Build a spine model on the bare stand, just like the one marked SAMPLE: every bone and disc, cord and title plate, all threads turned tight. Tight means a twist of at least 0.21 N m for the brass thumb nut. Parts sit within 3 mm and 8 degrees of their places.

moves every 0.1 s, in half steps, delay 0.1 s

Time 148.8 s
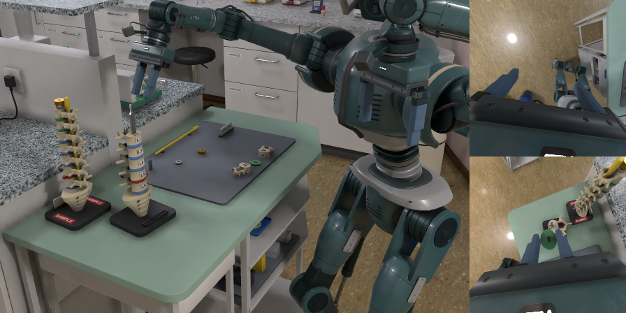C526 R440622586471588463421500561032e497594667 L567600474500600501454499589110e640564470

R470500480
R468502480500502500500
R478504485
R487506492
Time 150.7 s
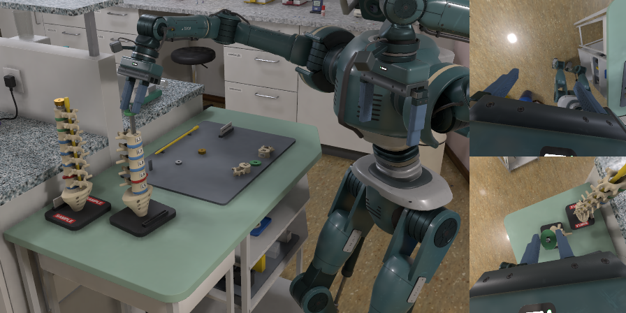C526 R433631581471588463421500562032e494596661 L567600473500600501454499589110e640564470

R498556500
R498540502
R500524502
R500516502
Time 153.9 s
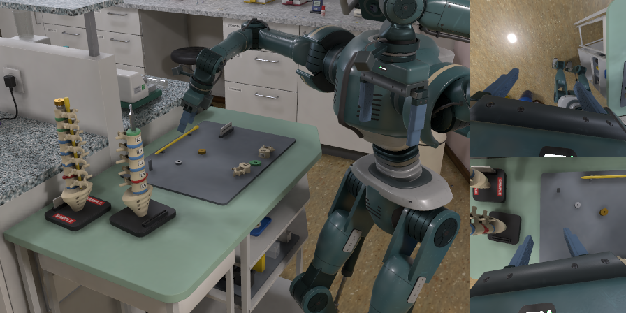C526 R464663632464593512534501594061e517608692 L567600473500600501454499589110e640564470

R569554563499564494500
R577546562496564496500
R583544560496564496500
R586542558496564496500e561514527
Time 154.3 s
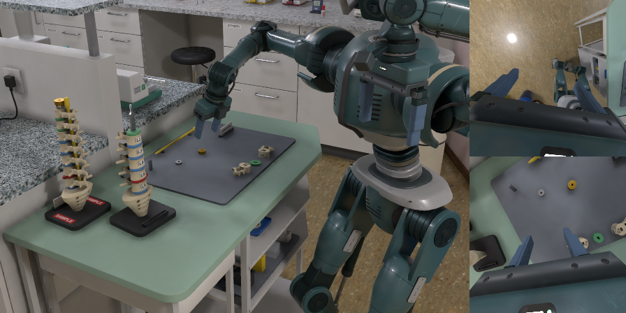C526 R479674646476594524573501568061e525611698 L567600473500600501454499589110e640564470

R586542558495564495500e569516528
R584540558494564497500e577516527
R586540558494564497500
R586542558494564497500
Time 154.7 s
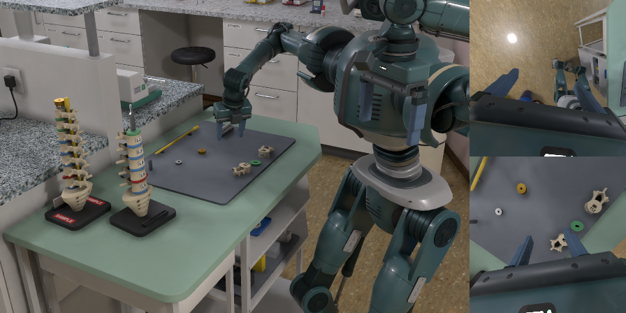C526 R498683659492595529596500527061e540614704 L567600474500600501454499589110e640564470

R584540556494564499500
R582540556494562499500e602506508
R573536551496556500500e598508504
R562530542496546500500
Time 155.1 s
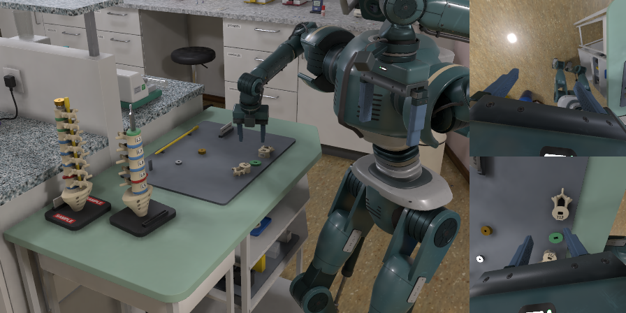C526 R515692671505597525598500480061e561615707 L567600473500600501454499589110e640564470

R545522529498534500500
R528514519498522500500
R515506512498512500500
R505502505500504500500
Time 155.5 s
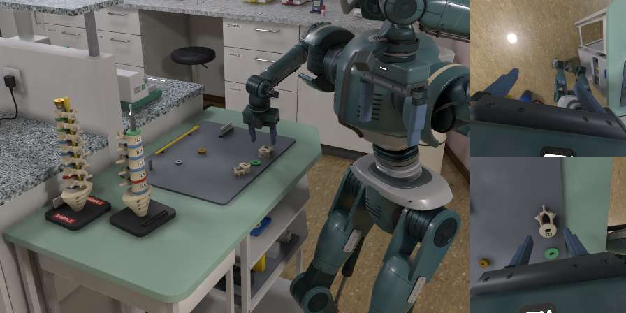C526 R524696677510597522591500459061e574615707 L567600473500600501454499589110e640564470

hold
hold
R500500500
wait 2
R500520502500502500495
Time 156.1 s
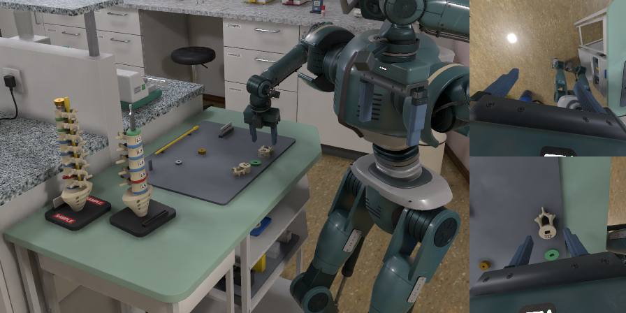C526 R524696677510597522591500458061e575615707 L567600474500600501454499589110e640564470

R500538504500504500492
R497544506e484512502
R498540504500502500500e484516500
R500530502e488510501
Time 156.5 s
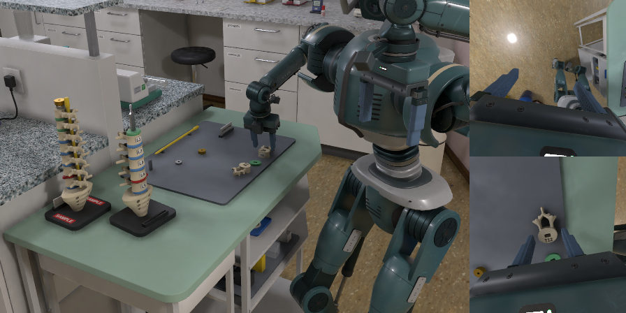C526 R524703678511597522590500457053e572616707 L567600474500600501454499589110e640564470

R500518500
R500508500
R500502500
hold
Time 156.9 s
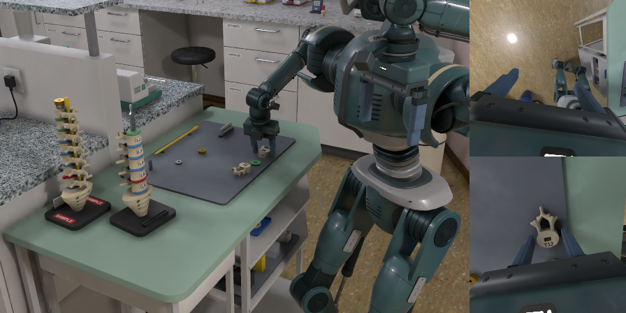C526 R524707678511597522590500456053e570618707 L567600473500600501454499589110e640564470

R500500500500502500484
hold
R500500500500500500500
hold
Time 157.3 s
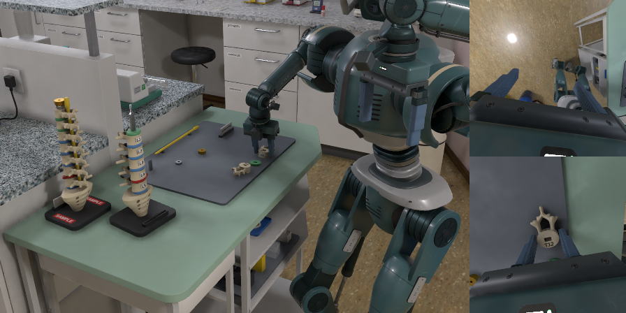C526 R524707678511597522589500455042e570618707 L567600473500600501454499589110e640564470

hold
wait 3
R500482500
R496462496500498500500
R486446480500492500500
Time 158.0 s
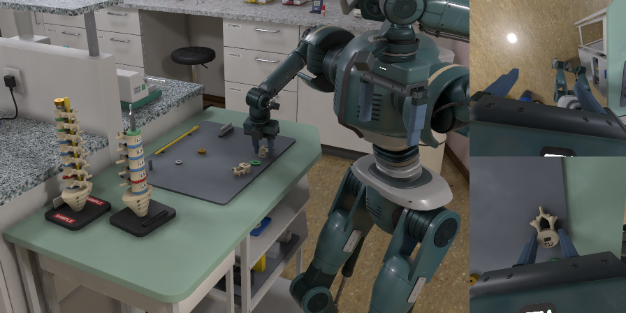C526 R524706678511597522590500456041e571618707 L567600474500600501454499589110e640564470

R470436464500484500500
R452432444500474500500e443504503
R440430428500468500500e411508500
R435428420500464500500e390502493
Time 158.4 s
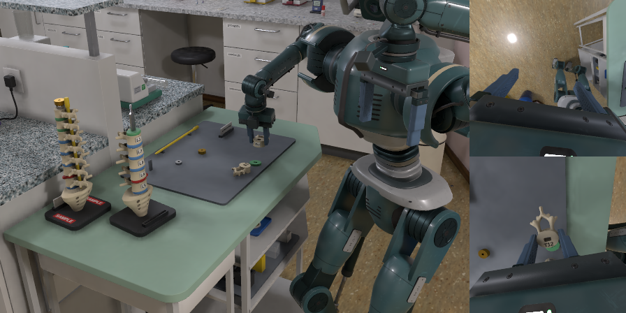C526 R518693671508597523594500466041e566616707 L567600474500600501454499589110e640564470

R433430418500464500500e381498484
R433430420500464500500
R431428419500464500500
R433430418500464500500
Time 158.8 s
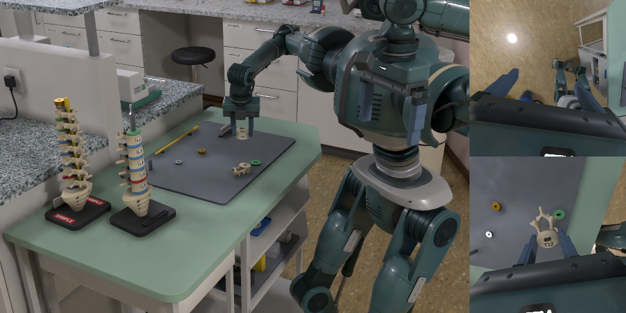C526 R504677653502597524600500492041e541616704 L567600474500600501454499589110e640564470

R433430418500464500500
R433430418500464500500
R433428420500464500500
R433428418500464502500
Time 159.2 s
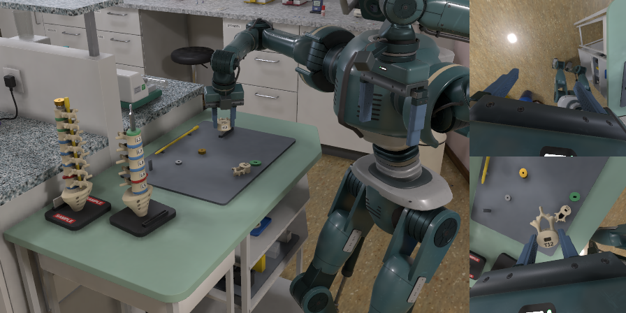C526 R490662635496597524598499519041e518608693 L567600474500600501454499589110e640564470

R433430420500466502500e436452432
R433428418500464502500
R433428420500464500500
R433428418500464500500
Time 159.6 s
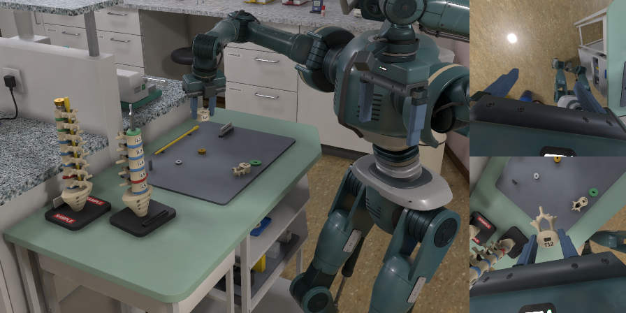C526 R475647618490597522590500544041e503598678 L567600473500600501454499589110e640564470

R433430420500466502500
R435430420500464502500
R437434422500466502500e477462421
R447444435500472502500e486466432
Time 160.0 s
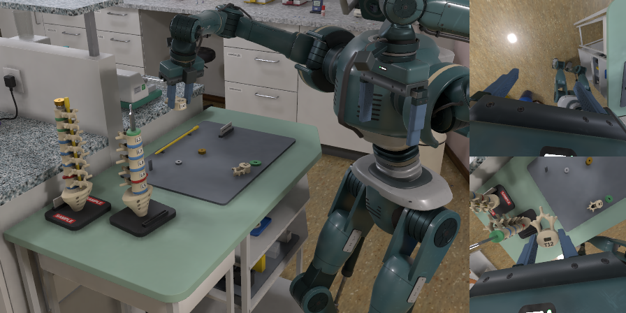C526 R461632600485597519575499566041e495590660 L567600474500600501454499589110e640564470

R458454451500478502500
R470470466498484502500
R480482480498490502500
R491492493
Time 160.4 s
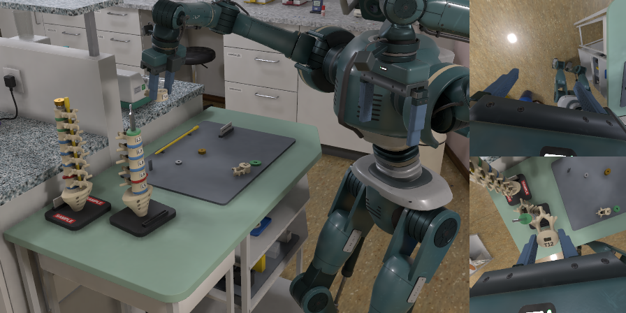C526 R452622588482597515562500578041e492584647 L567600473500600501454499589110e640564470

hold
R500500500
hold
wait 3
R484500496
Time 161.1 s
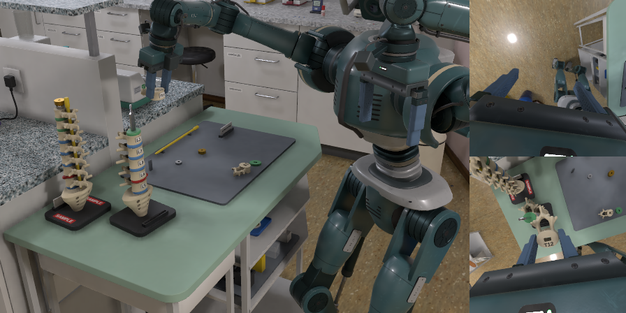C526 R451621587481597514561500579041e492584646 L567600473500600501454499589110e640564470

R468500494
R457502491
R451502490500500500500
R449500490
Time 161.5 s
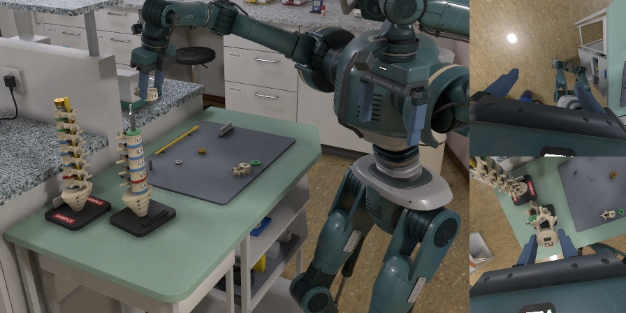C526 R445621586481597514561500579041e491584642 L567600473500600501454499589110e640564470

R451500490500500500500
R461502491
R475506493
R488508497
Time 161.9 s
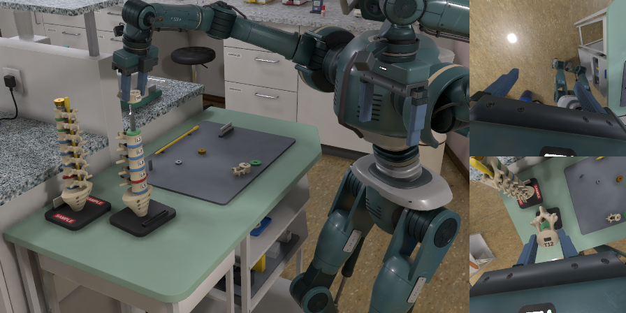C526 R435622584482597515561499579041e490585634 L567600473500600501454499589110e640564470

R496510500
R500512502
R500512500
hold
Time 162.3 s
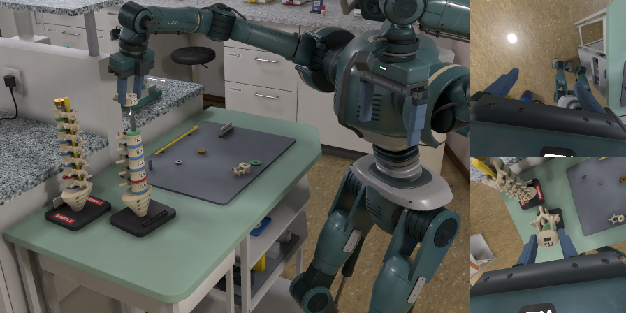C526 R434624583481597514561500579041e490586633 L567600473500600501454499589110e640564470

hold
hold
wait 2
R500512500
R500526500
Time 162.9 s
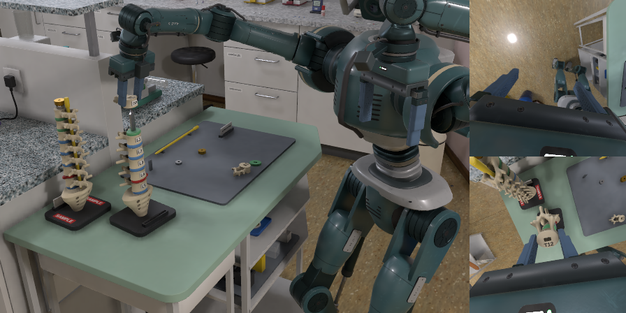C526 R434625583482597514561500579041e490586633 L567600474500600501454499589110e640564470

R500544502
R500556500
R500560500
R500554500
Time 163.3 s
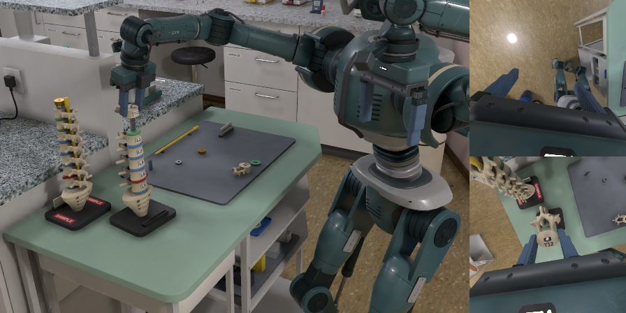C526 R434633583481597514561500579041e489590635 L567600474500600501454499589110e640564470

R500538500
R500522500
R500508500498500500500
hold
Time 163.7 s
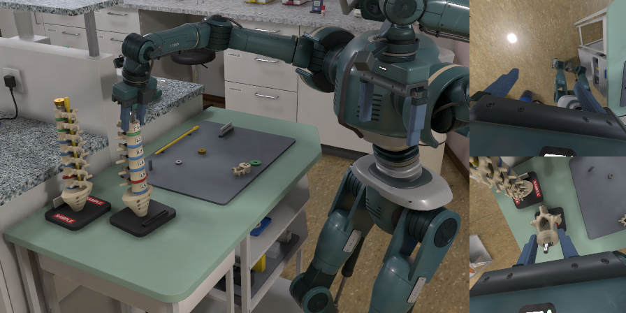C526 R434642583482597514561500579041e488594637 L567600474500600501454499589110e640564470

hold
hold
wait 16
R500502500500500500513
hold
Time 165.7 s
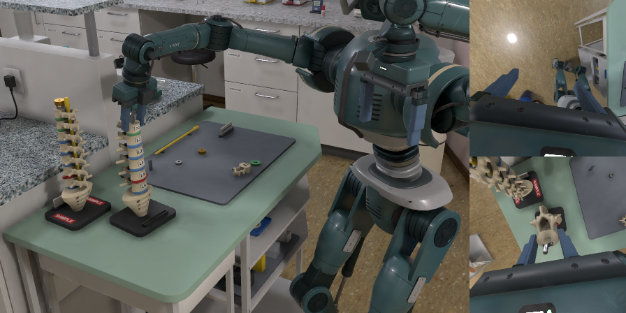C526 R434642583482597514561500579042e488594637 L567600474500600501454499589110e640564470

hold
hold
R502496498
R516486488
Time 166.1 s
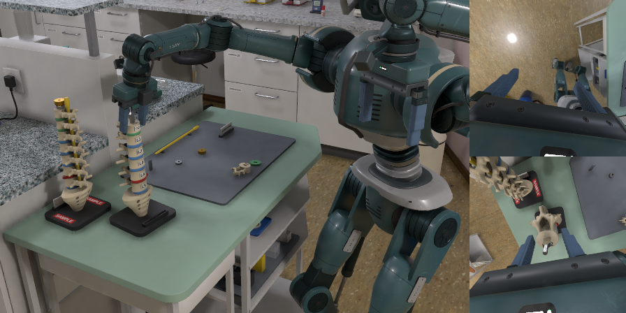C526 R434642583482597514561500579054e488594637 L567600474500600501454499589110e640564470

R533474476500498500503
R556460472500490500500
R573452480500480500505e510470521
R582466508500464500500e514478554
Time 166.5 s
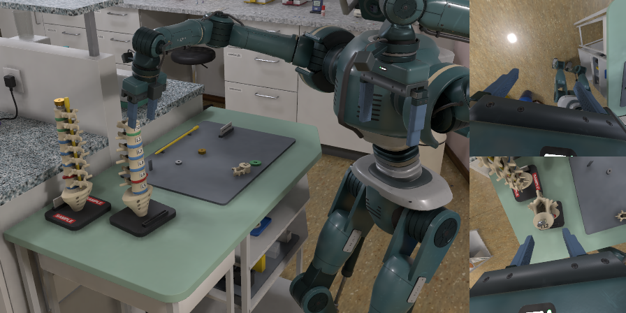C526 R443636579481597513557500582061e488591637 L567600473500600501454499589110e640564470

R583492534502452500500e517496581
R575528561500446498500
R567554576500446498500
R565572584500446498500
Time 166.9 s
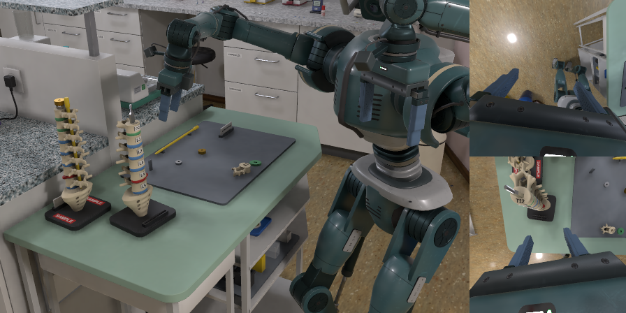C526 R459636587477597506526500597061e492590653 L567600473500600501454499589110e640564470

R566574586500444500500
R567572584502446500500
R567570584502446498500
R565570584500446498500
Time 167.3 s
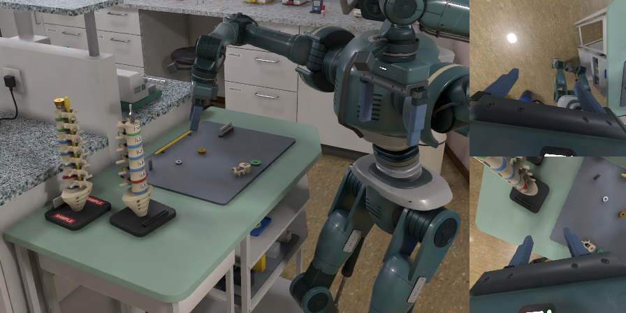C526 R473651605476597497486500599061e503601678 L567600474500600501454499589110e640564470

R565572584500446498500
R565570584500446500500
R565570584500446500500e635538570
R565570584500446500500e642536557
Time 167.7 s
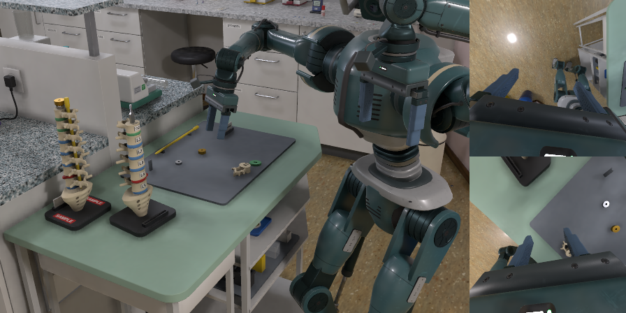C526 R487666624480597487448500585061e525611698 L567600473500600501454499589110e640564470

R565568582500444500500
R567570584502444500500
R565570584502446500500
R561568582500448500500e608488503
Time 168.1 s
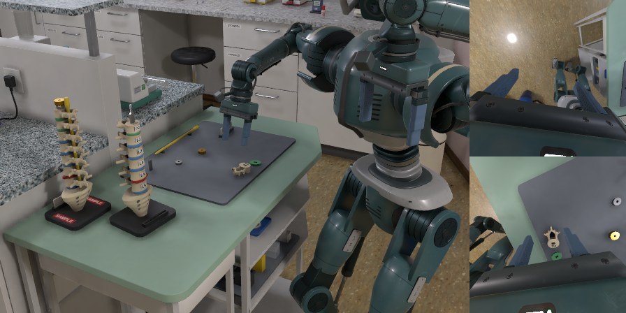C526 R501681642486597480419500558061e555616707 L567600474500600501454499589110e640564470

R561566580500448500500e589488494
R553554567500456500500e565486494
R542542555500464500500e541488493
R528530538500476500500e525488497
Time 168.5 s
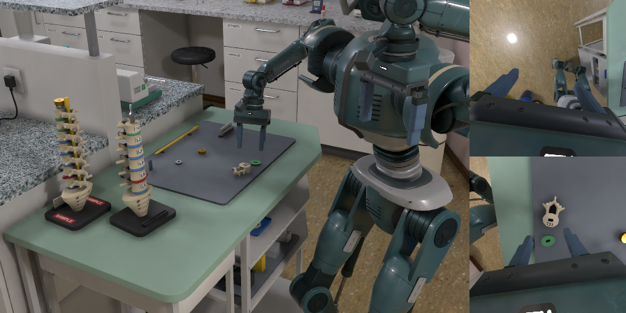C526 R513694658494597476404500527061e575613707 L567600474500600501454499589110e640565470

R516518522500484500500e508496497
R507508509502492500500e504496500
R502502502
hold
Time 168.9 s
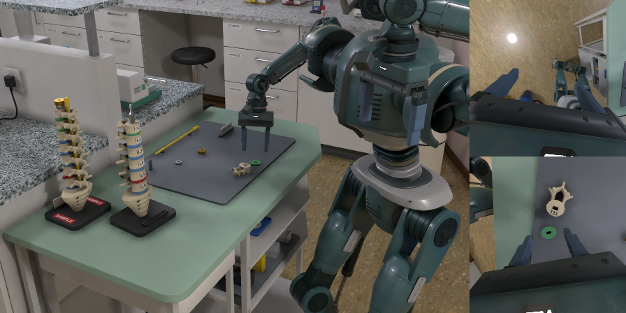C526 R516697662496597476401500517061e578611706 L567600474500600501454499589110e640564470

R500500500
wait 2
R500518500500500500495
R500538498500500500492
R498544498
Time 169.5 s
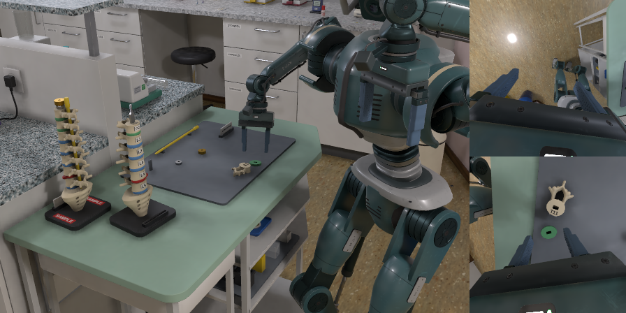C526 R516699662496597476401500517057e578611706 L567600473500600501454499589110e640564470

R500540500e480514502
R500530500e490516501
R500518498e490506501
R500508500e498500502
